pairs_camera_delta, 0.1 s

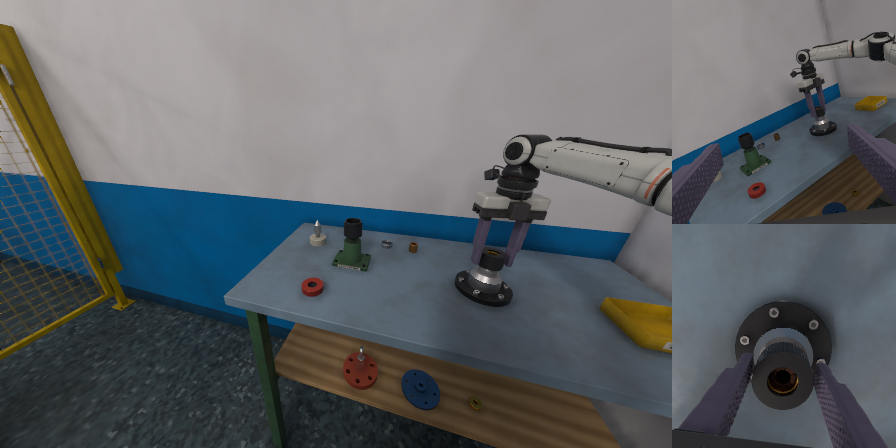R 388 89 560, 0 92 40, 99 6 -13, 63. L -241 44 122, 76 -20 62, 64 43 -64, 128. Camera 398, 0 -92 -40

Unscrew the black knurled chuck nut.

R: position x=+0 y=+0 z=+0 rotation rx=+0.0 ry=+10.1 rz=+4.4 | L: position x=+0 y=+0 z=+0 rotation rx=+0.0 ry=-0.1 rz=+0.0
